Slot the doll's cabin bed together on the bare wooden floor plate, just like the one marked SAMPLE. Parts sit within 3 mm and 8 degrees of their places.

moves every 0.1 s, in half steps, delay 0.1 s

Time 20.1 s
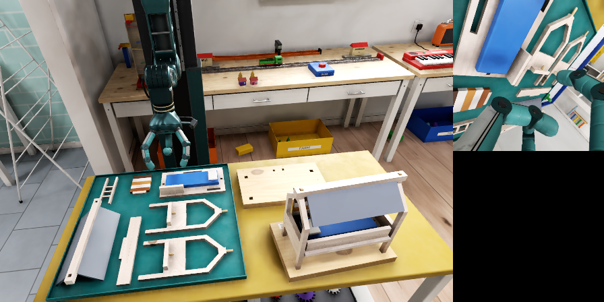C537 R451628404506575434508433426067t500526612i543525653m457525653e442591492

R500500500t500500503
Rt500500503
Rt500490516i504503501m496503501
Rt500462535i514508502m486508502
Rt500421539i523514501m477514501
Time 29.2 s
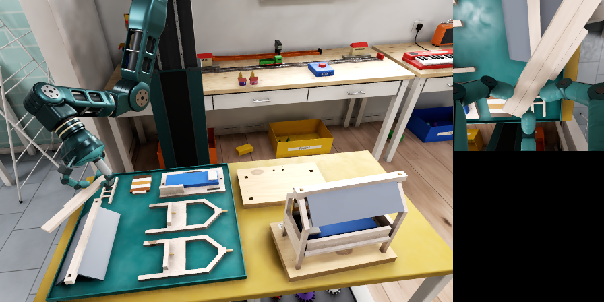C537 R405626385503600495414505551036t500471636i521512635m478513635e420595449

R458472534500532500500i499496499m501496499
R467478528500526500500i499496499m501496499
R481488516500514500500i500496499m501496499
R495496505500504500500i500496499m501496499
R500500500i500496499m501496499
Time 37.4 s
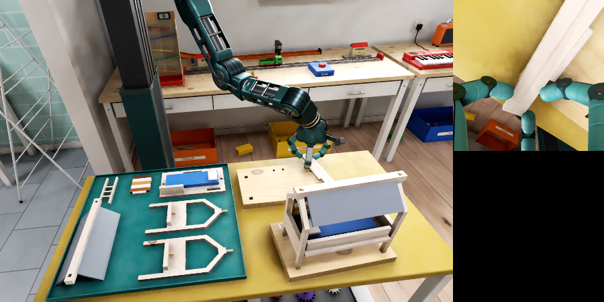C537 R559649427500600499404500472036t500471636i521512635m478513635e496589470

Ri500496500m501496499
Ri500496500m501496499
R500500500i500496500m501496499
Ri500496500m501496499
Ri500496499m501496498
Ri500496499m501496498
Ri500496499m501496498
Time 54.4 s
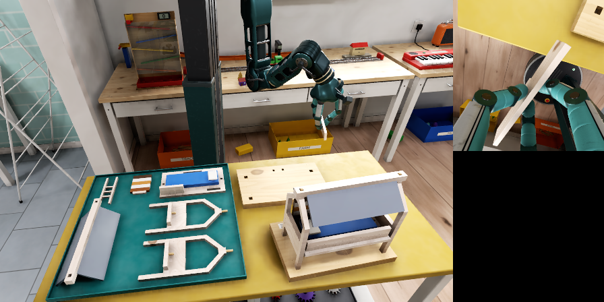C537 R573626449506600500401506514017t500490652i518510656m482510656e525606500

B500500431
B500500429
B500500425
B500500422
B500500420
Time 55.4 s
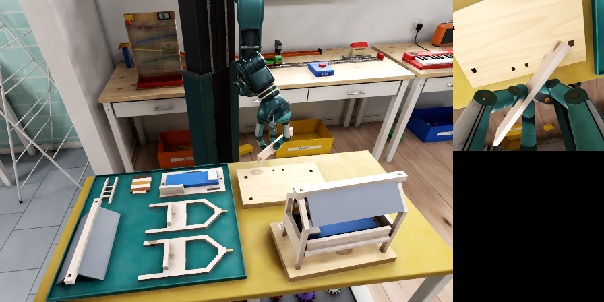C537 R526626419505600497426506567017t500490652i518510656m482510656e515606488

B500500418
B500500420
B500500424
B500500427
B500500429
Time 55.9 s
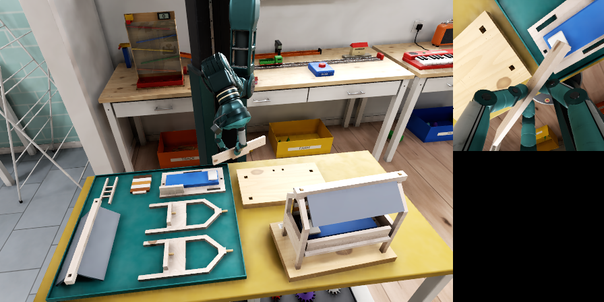C537 R497626416504600496450506586017t500490652i518510656m482510656e507606485

B500500433
B500500438
B500500443
B500500448
R502500500 B500500453
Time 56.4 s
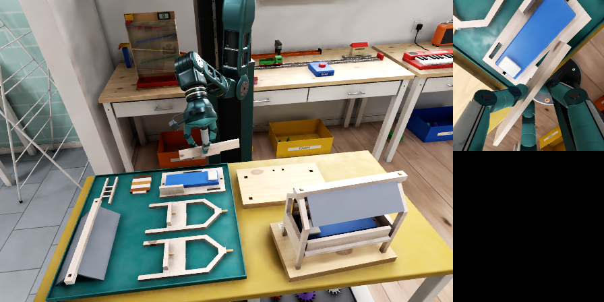C537 R474626420503600495472506596017t500490652i518510656m482510656e501606484

B500500459
B500500465
B500500472
B500500479
R502498500 B500500485
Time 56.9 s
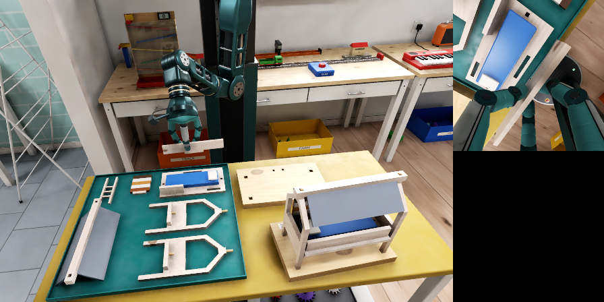C537 R462626424502600494486506599017t500490652i518510656m482510656e497606484

B500500492
R502500500 B503500498
B511500500
B518500501
B517500501
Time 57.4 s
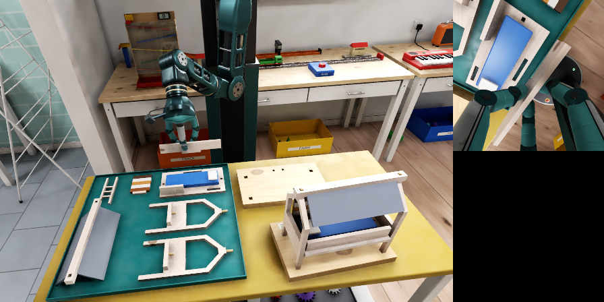C537 R461626423502600494488506599017t500490652i518510656m482510656e496606482

hold
hold
hold
hold
hold
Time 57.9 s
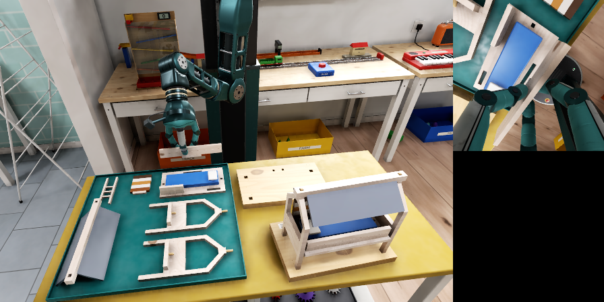C537 R461626419502600494488506599017t500490652i518510656m482510656e497606478

hold
hold
hold
hold
hold
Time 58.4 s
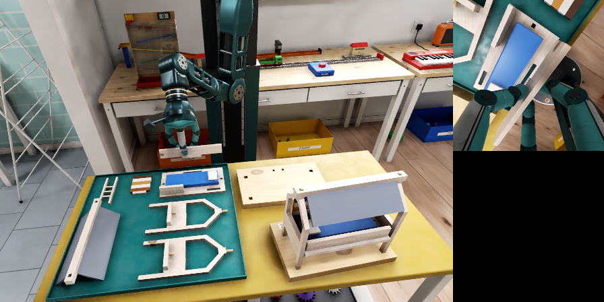C537 R461626418502600494488506599017t500490652i518510656m482510656e497606478

R497520503
R494542501500502500500
R496550501
R497548503
R499544504
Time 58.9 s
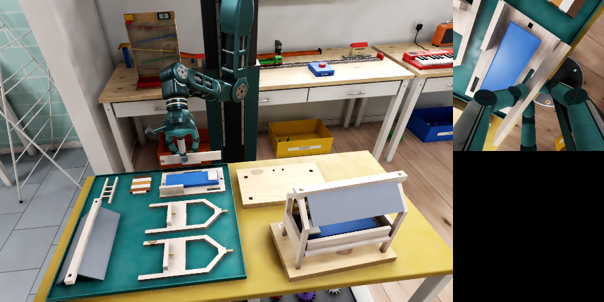C537 R460635419502600494489506599017t500490652i518510656m482510656e499607481

R498536502
R500520500
hold
hold
hold
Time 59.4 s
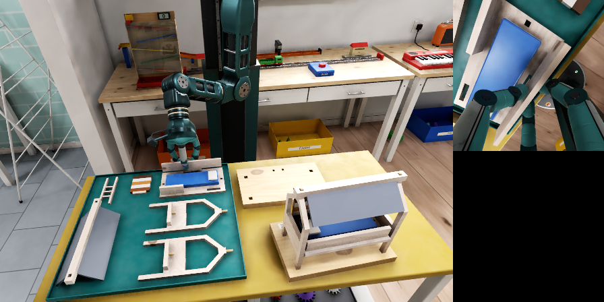C537 R460641419502600494489506599017t500490652i518510656m482510656e502607483

R500500500
R500504498
R500508498
R500510498
R500512498
R500510498
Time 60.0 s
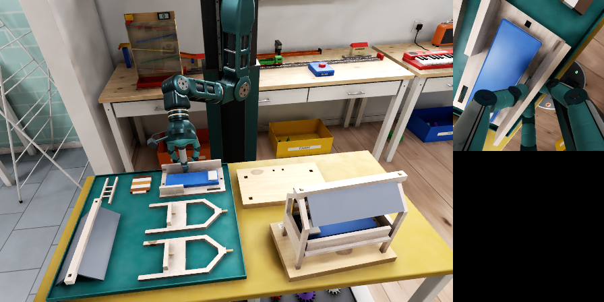C537 R460643419502600494489506599017t500490652i518510656m482510656e502607484

hold
hold
hold
Rt500496500i503502500m497502500
hold
hold
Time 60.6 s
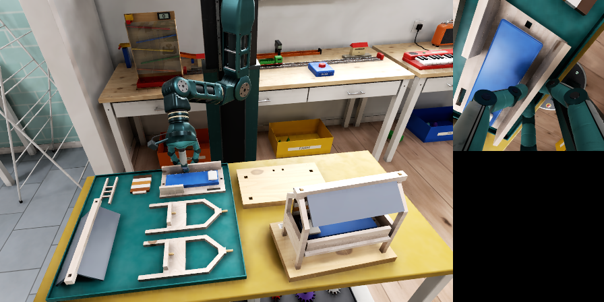C537 R460644419502600494489506599018t500489652i518511656m482510656e502607484

Rt500497499i503502499m497502499
Rt500499500
Ri503502499m497502499
hold
Rt500501500i503502499m497502499
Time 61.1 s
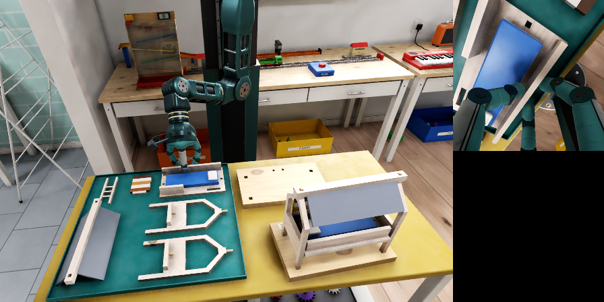C537 R460644419502600494489506599027t500486652i523513655m478513655e502607484

Rt500501501
Ri503502499m497502499
Ri504502499m497502499
Rt500499500i504502500m496502500
R500496500t500499499m496502500
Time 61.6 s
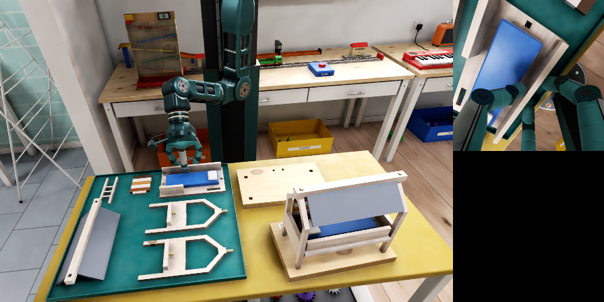C537 R460644419502600494489506599032t500487653i526515653m474515654e502607484

R500478500
R500458500i501501500
R500450498i501501499
R500454500m499500499
R500470500
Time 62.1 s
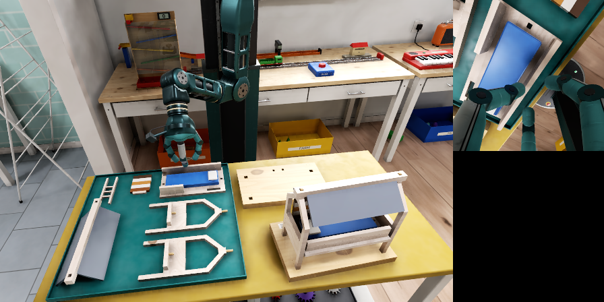C537 R460637418502600494489506599038t500486652i529517653m470517654e500607482

hold
R500500500
hold
Rt500500501i501500500
Rt500490504i507504502m494504502
Rt500469507i520512504m480512504
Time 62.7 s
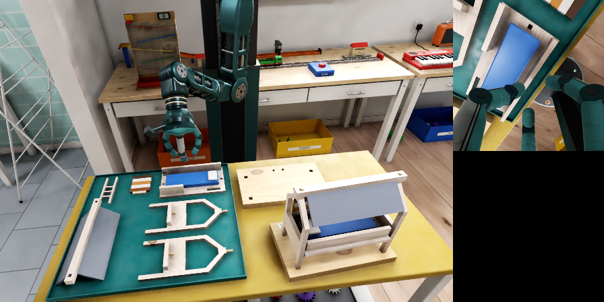C537 R460633419502600494489506599040t500485653i530517653m470517653e499607480

Rt500450504i533519502m467519502
Rt500445498i535520498m464521498
Rt500460494i525514496
Rt500477494
Ri505503498
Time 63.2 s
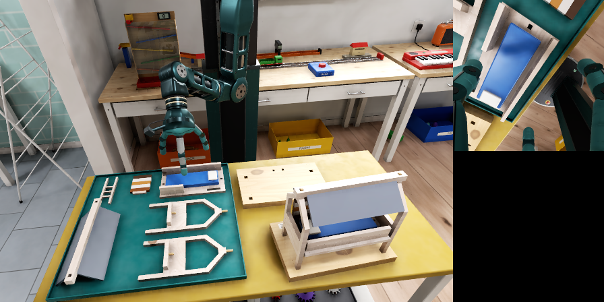C537 R460633419502600494489506599144t500421655i570540654m430541654e499607480

hold
hold
R499498476503496505500t500507500i498499500m502499499
R497494449505492511500t500514500i493496500m507496499
R495490429505488515500i490494500m509495500
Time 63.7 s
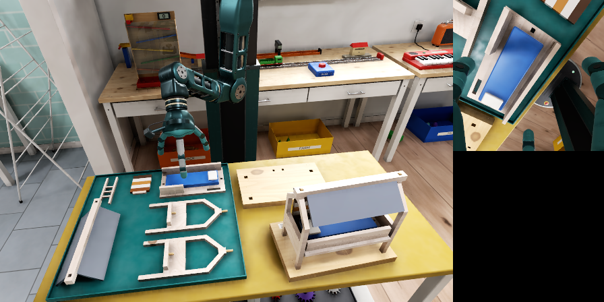C537 R460633415499600496486504599147t500419653i572541653m429541653e498607479

R494490417508486519500t500509500i491495500m509495500
R495490405507482523500t500505500i491495500m510494500
R495488397506480525500t500505500i491495500m509495500
R495486395506480527500t500505500i491495500m509495500
R493488393506480527500t500506500i491495500m510494500
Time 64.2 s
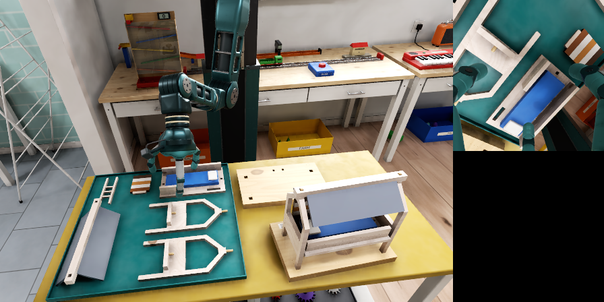C537 R457630390479598502471492595115t500433653i557533653m444533653e491603461

R493488393504480528500t500506500i492495500m503498500
R493488395504480528500t500507500i497498500m504498500
R493488395502480528500t500508500i497498500m503498500
R494490397502480526500t500499500i496498500m506497500
R494490407499480523500t500498500i499499500m501499500
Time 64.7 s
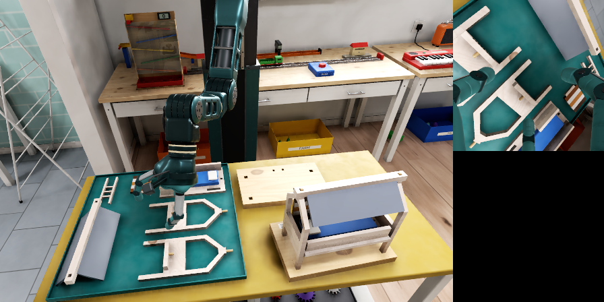C537 R454626361454589501458477588096t500443653i548528653m451528653e490592439

R494492419498484521500t500502500
R494502436498488517500i496498500m504498500
R496514454499490513500t500502500i501500500m499500500
R497528478t500501500i498499500m502499500
R499532494i502501500m498501500
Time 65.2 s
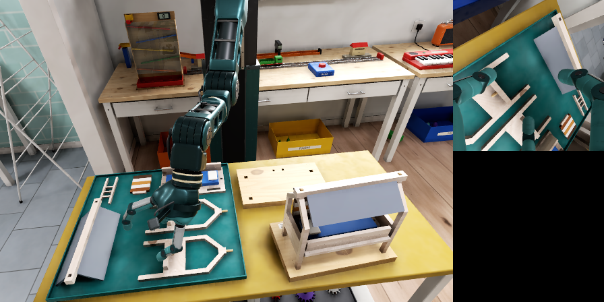C537 R453627342440580495452469582091t500444653i546526653m454526653e491581425

R498522500
R498508502
hold
hold
R502520500498498500500
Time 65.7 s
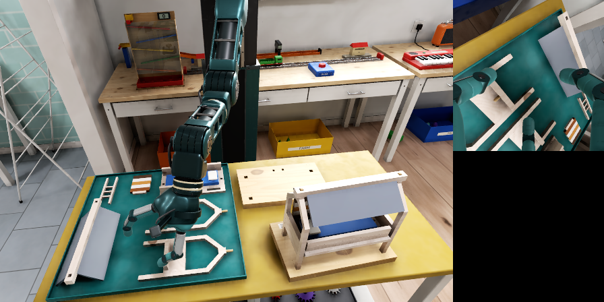C537 R452631342440580494452470582093t500444653i547527653m453527653e491581425

R502538500
R502540500
R502534500
R502530500
R500524500
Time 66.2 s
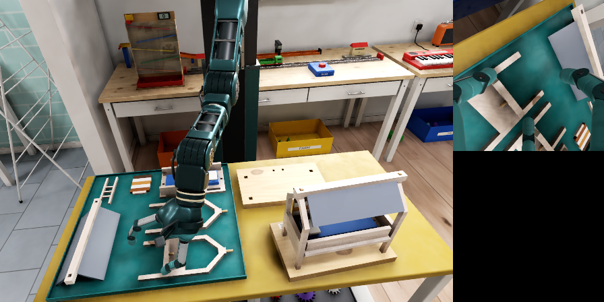C537 R453640342440580493451470582093t500444653i547527653m453527653e491582425

R500512500
hold
R500502502
hold
R500500500t500507500i491495500m509495500
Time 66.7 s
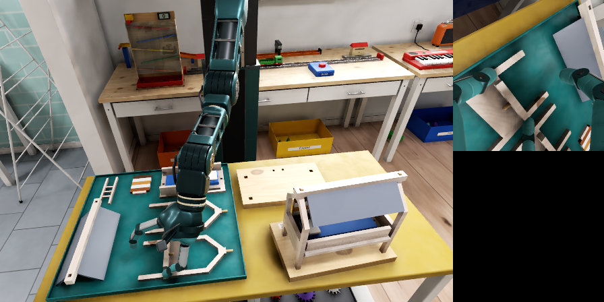C537 R453642342440580493451470582093t500444653i547527653m453527653e491581425

Ri491495501m510494500
Ri495497503m511494500
Rt500503499i495497502
Rt500505499i495497502m510494498
Rt500507498i493496501m513493497
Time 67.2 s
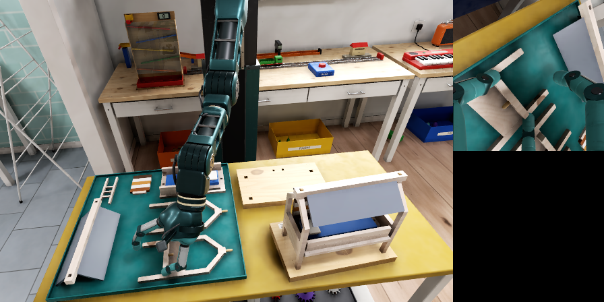C537 R453642342440580493451470582077t500449653i539523655m461523653e491581425

Rt500509498i493496501m513492497
Rt500512499i492495501
Rt500514499i492495500m513493497
Rt500516499i491495499
hold
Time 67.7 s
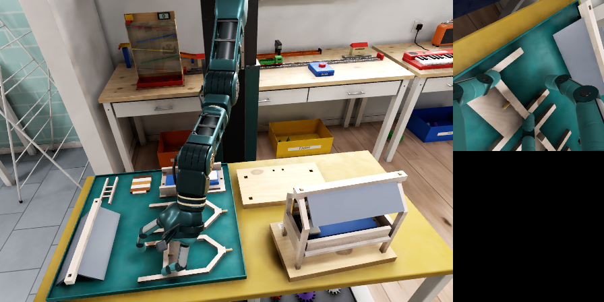C537 R453642342440580493451470582067t500450652i528516656m462522653e491581425

hold
hold
Rt500500499i493496497m506497500
Ri487493495m510495499
Ri487493495m512493498
Rt500504500i488493494m513492497
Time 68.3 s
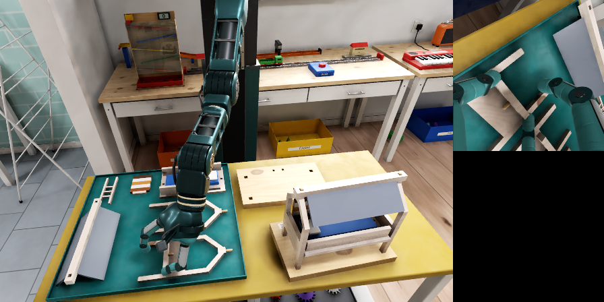C537 R453642342440580493451470582061t500449652i518510653m461522653e491581425

Rt500509500i488493493m513493497
Rt500513501i488493493
Rt500517500i489494492m512493497
Rt500519499i489494491
Rt500521497i490494491
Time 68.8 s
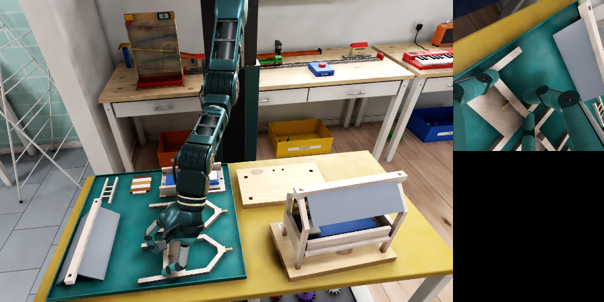C537 R453642342440580493451470582046t500449653i500500644m464521653e491581425

hold
hold
hold
R500474500
R502448502
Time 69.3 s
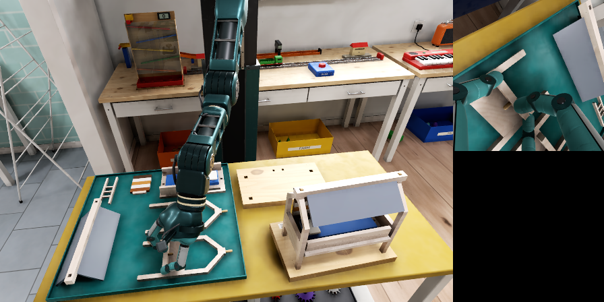C537 R453642342440580493451470582053t500453653i490494635m460523653e491581425

R514432507501500494500
R531426518503500485500
R553434535504500472500
R575448551506500462500
R584458557507502457500
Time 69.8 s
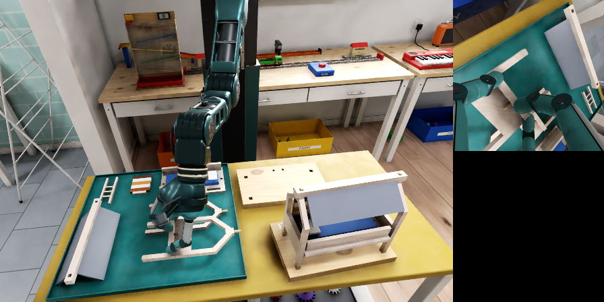C537 R460626346450586494448475581053t500454653i490494635m460523653e492584428

R589466558508502455500
R591474558508502453500
R591478560508502453500
R591484560508500451500
R591490560508500451500
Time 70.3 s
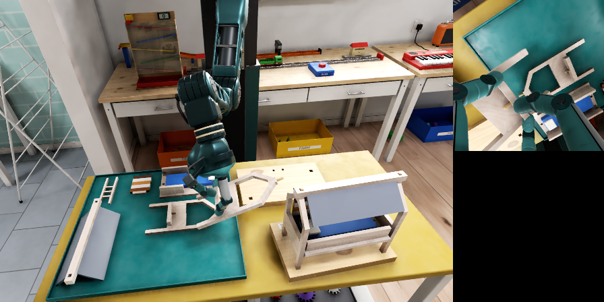C537 R485617362489599499442494581053t500454653i490494635m459523653e493590434

R592496562510502451500
R593502561508502451500
R593510561508502451500
R593516561508500451500
R591520560508500451500
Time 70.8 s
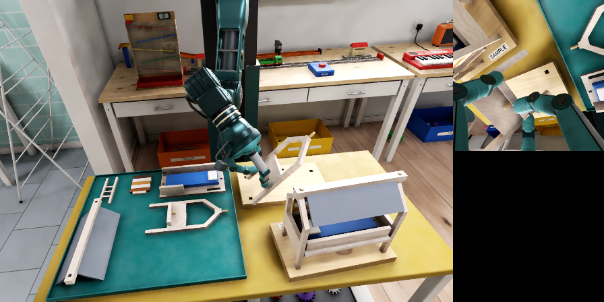C537 R512616378533594504445516582053t500454653i490494635m459523653e495598447

R591524558506500452500
R589530558506502452500
R586534557506502454500
R579536552505500460500
R568538546504500464500
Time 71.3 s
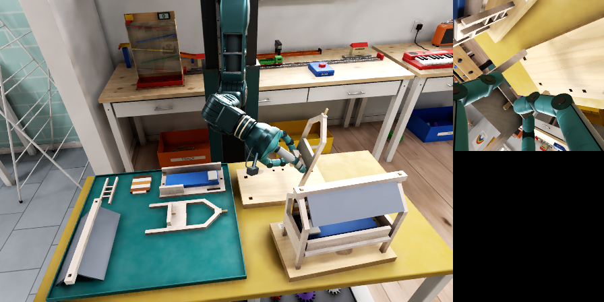C537 R538623394571570508456534583053t500454653i490494635m459523653e500605467

R555538537504502470500
R541538526502502479500
R521540514502500489500
R505538505501500496500
R500524500
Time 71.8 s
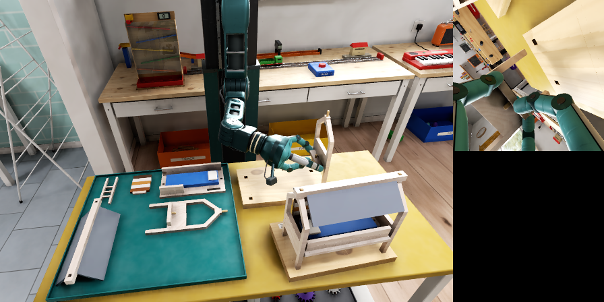C537 R552633403585552509466541585053t500454653i490494635m459523653e502607478

hold
hold
hold
R495502497496498501500
R492506493494496499500
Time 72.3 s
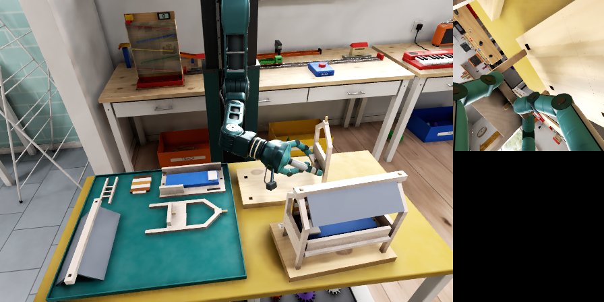C537 R552636403585552509466541584053t500454653i490494635m459523653e502607478

R495504495496498499500
hold
hold
hold
R500504500
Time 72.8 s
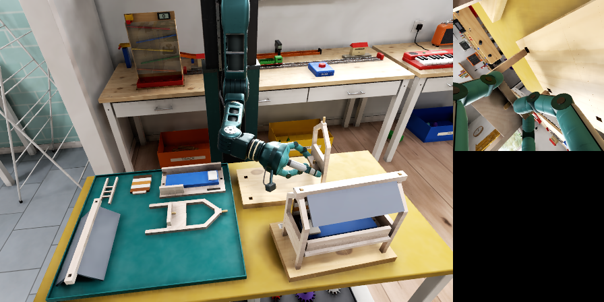C537 R551637402585552509465544583053t500454653i490494635m459523653e502606477

R500510500
R500512500
R500508500
hold
hold
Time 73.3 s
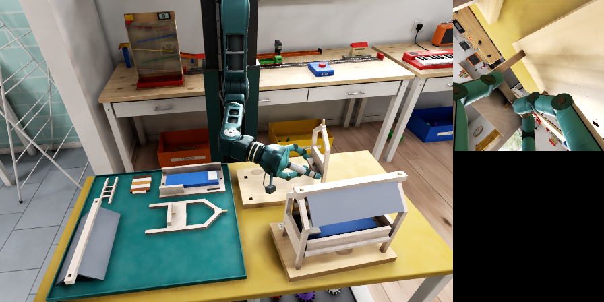C537 R551639402585552509465544583053t500454653i490494635m459523653e502606477

hold
R500502500
R502508500
R502510500
R502510502
R502508502
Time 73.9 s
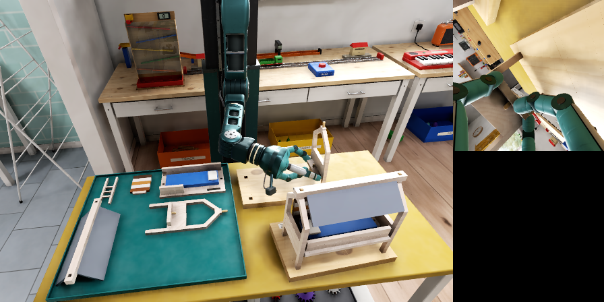C537 R551641402585552509465544583053t500454653i490494635m459523653e502606476

hold
hold
Rt500494500i494497492m497502500
Rt500483499m491505500
Rt500480499i495497493m487507500
Rt500485498i497498494m490506499
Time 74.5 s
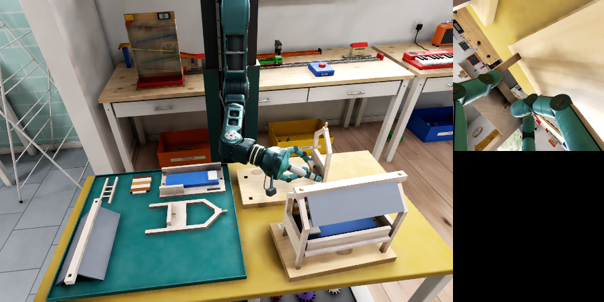C537 R552641402585552509465544583062t500448653i486492629m457525653e502606476

Rt500501500i498499495m499501500
Rt500509500i499499495m504498499
Rt500510501i499500496m505497500
Rt500507500i499500495
Ri500500495
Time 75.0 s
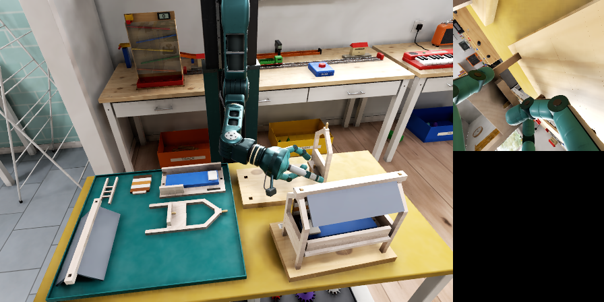C537 R552641402585552509465544583072t500443653i483490622m452528653e502606476

Rt500503499i500500495
Rt500504499i500500495
Rt500505499i500500495
Rt500505499i500500495
Rt500503499i500500495
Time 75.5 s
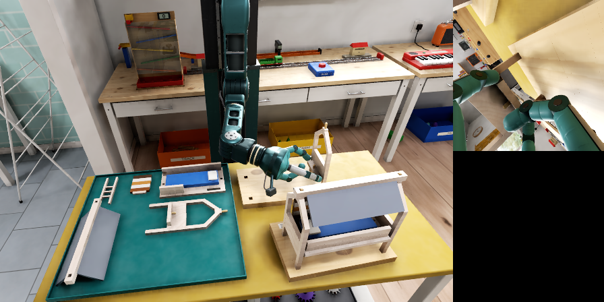C537 R552641403585552509465544583067t500449652i482490614m453527653e502606476

Rt500502499
Rt500499498
R494490499t500477502i528516539m504498499
R483470498t500483504i531518543m511493499
R477448497t500494504i548528536m518489497
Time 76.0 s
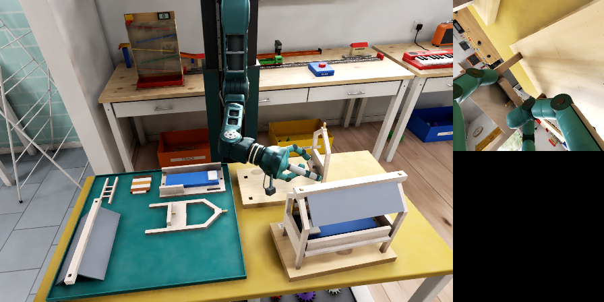C537 R551640402585552509465544583065t500440652i491495630m455526652e502606476

R479426498t500511502i529517511m520488496
R482412494497498503500t500489499i536521503m490506501
R478406482490496512500t500490497
R464428465483494524500t500495497
R441474446473488537500t500510499
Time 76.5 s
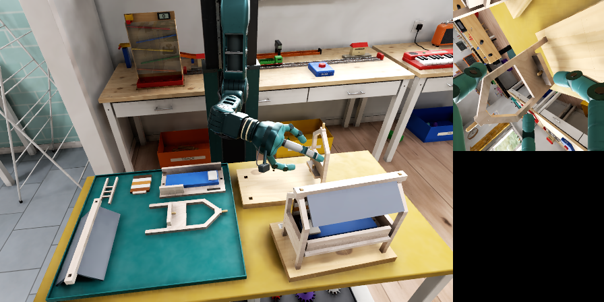C537 R544618399581558507460546580096t500430653i543525653m457525653e501606474

R424514435467484546500t500512500
R420534434465482547500t500510500
R418538436467480546500t500506500i495497500m506497500
R415536441469476546500t500510499i486492498m514492498
R411532442471474545500t500501500i501501500m499501500
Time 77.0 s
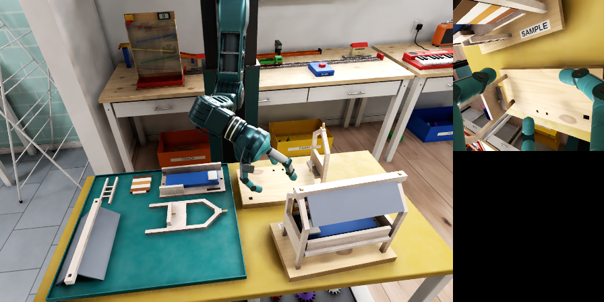C537 R522624382550587496430543557089t500445653i545526653m455526653e496602457

R409526442471470545500
R407518443471466545500
R406510445473462543500
R406504447477460542500
R409498451479456542500
